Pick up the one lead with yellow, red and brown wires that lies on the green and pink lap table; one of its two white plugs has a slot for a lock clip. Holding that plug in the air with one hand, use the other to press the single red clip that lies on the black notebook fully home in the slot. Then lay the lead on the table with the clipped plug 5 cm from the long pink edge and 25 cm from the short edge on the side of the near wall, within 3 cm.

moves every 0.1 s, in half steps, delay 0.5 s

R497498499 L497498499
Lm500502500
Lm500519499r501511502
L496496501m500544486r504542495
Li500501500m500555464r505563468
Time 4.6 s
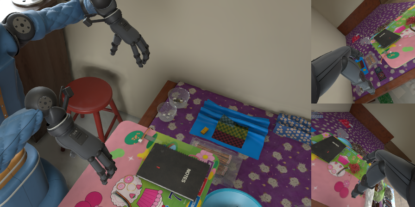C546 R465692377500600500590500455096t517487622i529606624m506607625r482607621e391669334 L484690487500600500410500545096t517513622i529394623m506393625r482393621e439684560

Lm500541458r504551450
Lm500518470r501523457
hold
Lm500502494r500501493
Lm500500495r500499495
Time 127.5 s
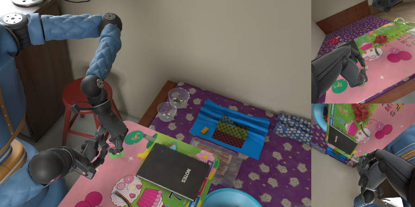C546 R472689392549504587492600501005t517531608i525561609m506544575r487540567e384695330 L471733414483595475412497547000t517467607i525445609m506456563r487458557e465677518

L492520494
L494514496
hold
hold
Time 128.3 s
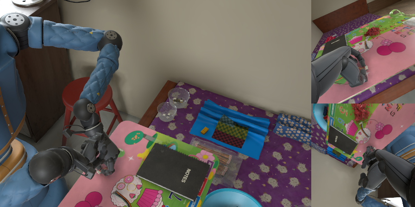C546 R472689392549504587492600501005t517531608i525561609m506544575r487540567e384695330 L465749406484595475412498547000t517467607i525445609m506456563r487458557e466689507

hold
hold
hold
hold
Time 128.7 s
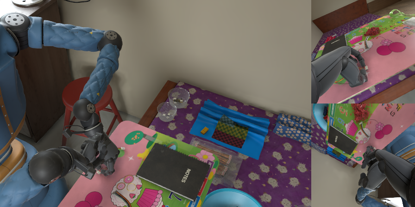C546 R472689392549504587492600501005t517531608i525561609m506544575r487540567e384695330 L465749406484595474412498547000t517467607i525445609m506456563r487458557e466689507

hold
Lt501495498i500504498m500499500r500499500
Lt500498499i500501499m500499500
Lt500501500i500499500m500501500r500501500
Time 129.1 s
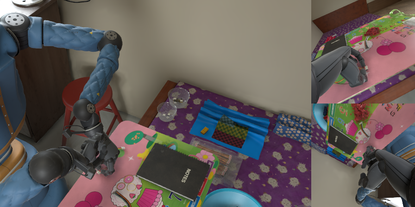C546 R472689392549504587492600501005t517531608i525561609m506544575r487540567e384695330 L465749406484595474412498547000t517467607i525445609m506456563r487458557e466689507

Lt500502500i500498500m500501500r500501500
Lt500503500i500498500
Lt500506500i501492500m500500504r500501503
Li501492500m500500506r500501505
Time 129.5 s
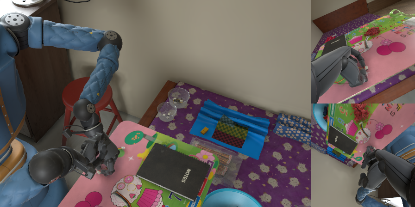C546 R472689392549504587492600501005t517531608i525561609m506544575r487540567e384695330 L465749406484595474412498547001t517467608i525445609m506455563r486458557e466689507

Lt500502500m500501507r500502506
Lm500500506r500501506
Lm500500505
Li500499500r500499503
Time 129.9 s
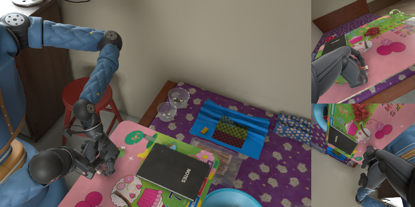C546 R472689392549504587492600501005t517531608i525561609m506544575r487540567e384695330 L465749406484595474412498547003t517470607i525443609m506456564r487458557e466689507

hold
L498496501m500499501
L498486501
L498472501
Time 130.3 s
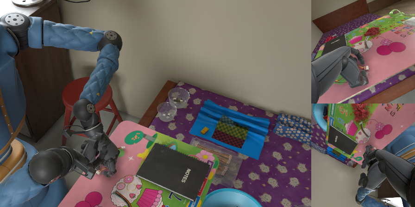C546 R472689392549504587492600501005t517531608i525561609m506544575r487540567e384695330 L465749406484595474412498547010t517473607i526435609m506457572r487460564e466689507

L499462503e504476501
L497454503e505468502
L489442510
L483434519
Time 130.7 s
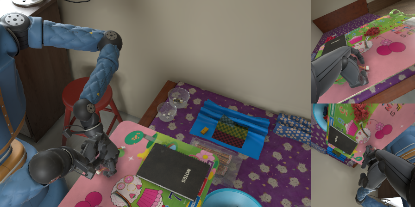C546 R472689392549504587492600501005t517531608i525561609m506544575r487540567e384695330 L465748406484595474412498547010t517472607i526435609m506456574r487460566e466689507

L479432524
L475434526
L476442523
L483456519e499474515
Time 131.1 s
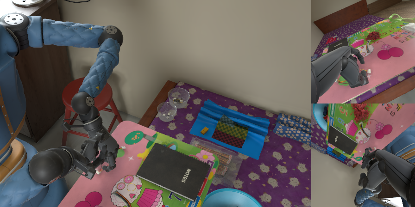C546 R472689392549504587492600501005t517531608i525561609m506544575r487540567e384695330 L464740407484595474412498547011t517472607i526435609m506456575r487459566e466684508

L489476510
hold
hold
hold
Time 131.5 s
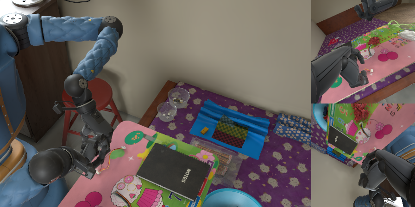C546 R472689392549504587492600501005t517531608i525561609m506544575r487540567e384695330 L460725412484595474412498547011t517472607i526435609m506456575r487459566e466677512

hold
hold
hold
hold
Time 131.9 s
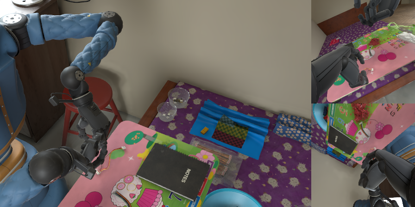C546 R472689392549504587492600501005t517531608i525561609m506544575r487540567e384696330 L458721414484595474412498547011t517472607i526435609m506456575r487459566e466674514

hold
hold
hold
hold
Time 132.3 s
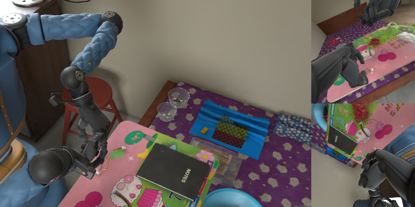C546 R472689392549504587492600501005t517531608i525561609m506544575r487540567e384696330 L458721414484595474412498547011t517472607i526435609m506456575r487459566e466674514

hold
hold
hold
hold
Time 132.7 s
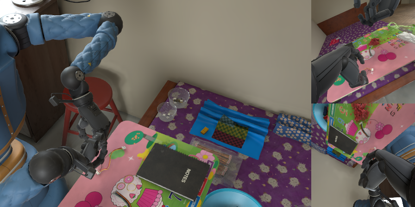C546 R472689392549504587492600501005t517531608i525561609m506544575r487540567e384696330 L458721414484595474412498547011t517472607i526435609m506456575r487459566e466674514

hold
hold
hold
hold
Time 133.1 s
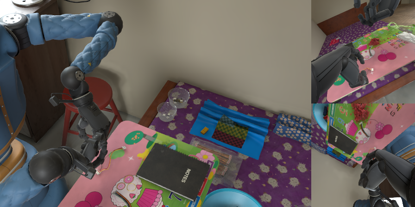C546 R472689392549504587492600501005t517531608i525561609m506544575r487540567e384696330 L458721414484595474412498547011t517472607i526435609m506456575r487459566e466674514

hold
hold
hold
hold
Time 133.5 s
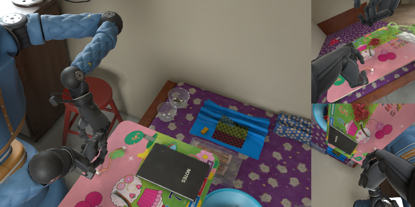C546 R472689392549504587492600501005t517531608i525561609m506544575r487540567e384696330 L458721414484595474412498547011t517472607i526435609m506456575r487459566e466674514

hold
hold
hold
hold
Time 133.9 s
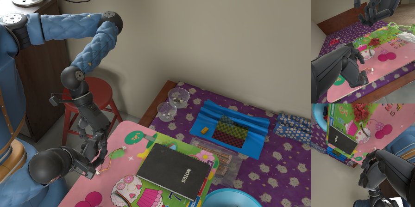C546 R472689392549504587492600501005t517531608i525561609m506544575r487540567e384696330 L458721414484595474412498547011t517472607i526435609m506456575r487459566e466674514

hold
hold
hold
hold
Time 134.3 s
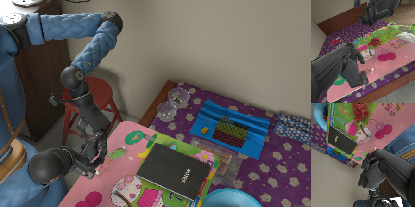C546 R472689392549504587492600501005t517531608i525561609m506544575r487540567e384696330 L458721414484595474412498547011t517472607i526435609m506456575r487459566e466674514

hold
hold
hold
hold
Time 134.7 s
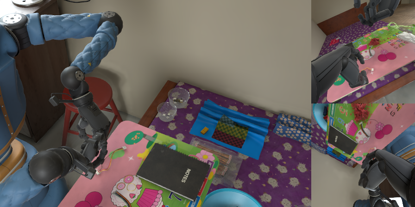C546 R472689392549504587492600501005t517531608i525561609m506544575r487540567e384696330 L458721414484595474412498547011t517472607i526435609m506456575r487459566e466674514

hold
hold
hold
hold
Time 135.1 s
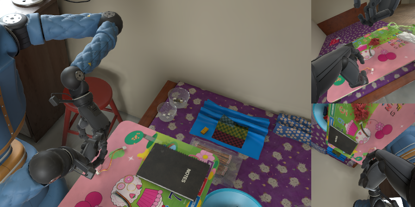C546 R472689392549504587492600501005t517531608i525561609m506544575r487540567e384696330 L458721414484595474412498547011t517472607i526435609m506456575r487459566e466674514

hold
hold
hold
hold
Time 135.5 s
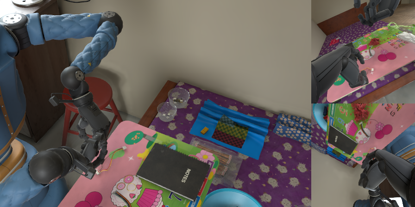C546 R472689392549504587492600501005t517531608i525561609m506544575r487540567e384696330 L458721414484595474412498547011t517472607i526435609m506456575r487459566e466674514

hold
hold
hold
hold
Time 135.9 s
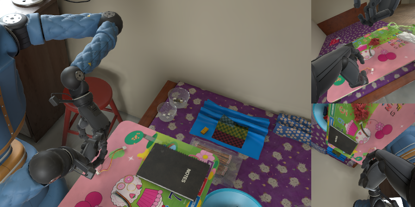C546 R472689392549504587492600501005t517531608i525561609m506544575r487540567e384696330 L458721414484595474412498547011t517472607i526435609m506456575r487459566e466674514

hold
hold
hold
hold
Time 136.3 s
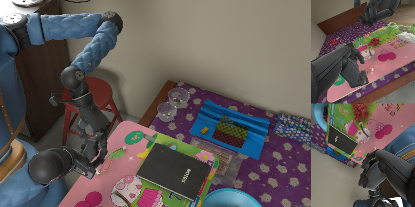C546 R472689392549504587492600501005t517531608i525561609m506544575r487540567e384696330 L458721414484595474412498547011t517472607i526435609m506456575r487459566e466674514

hold
hold
hold
hold
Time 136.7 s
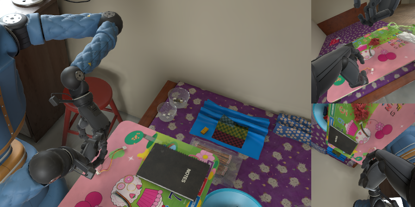C546 R472689392549504587492600501005t517531608i525561609m506544575r487540567e384696330 L458721414484595474412498547011t517472607i526435609m506456575r487459566e466674514

done
